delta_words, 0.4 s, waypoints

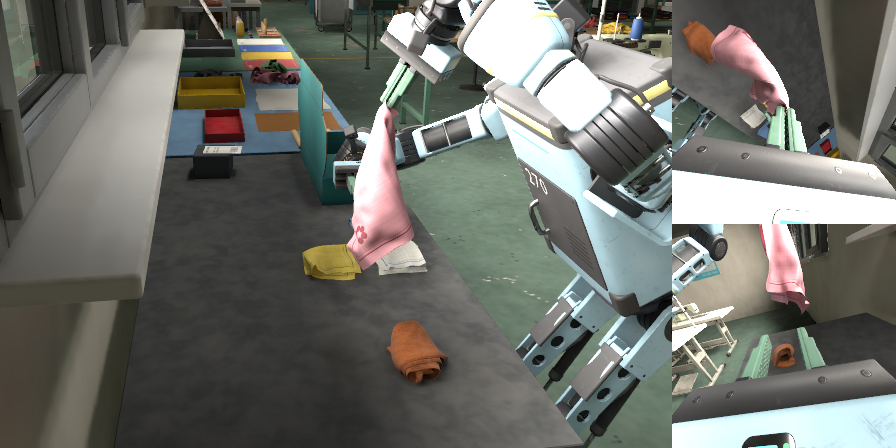R 73 476 1265, 13 3 -99, -99 0 -13, 37. L 93 248 1092, -41 87 29, -73 -50 46, 3. Base. Camera 710, 1 40 92, 100 -2 0

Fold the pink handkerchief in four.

R left 5 down 2 near 33 tipnear 5 ccw 4 tipright 1 close 3 L close 3 B500500500
